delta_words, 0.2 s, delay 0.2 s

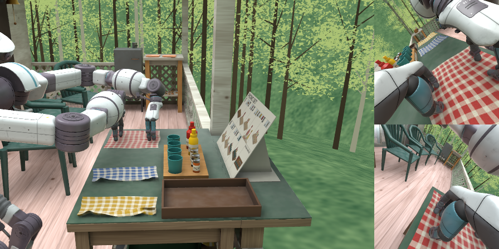R -353 612 1682, -1 100 0, -3 0 100, 41, tips 21 24 154, 30 85 154, 6 85 155. L -177 612 1687, 0 100 0, -2 0 100, 40, tips 21 -27 153, 30 -90 155, 6 -86 154. Base. Camera 633, 0 31 95, 100 -1 0

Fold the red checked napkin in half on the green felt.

R down 3 away 1 tipaway 0 close 9t501501499i500492500m500492500 L down 4 away 2 tipaway 0 close 14t500494500i500510499m500507500 B500500500
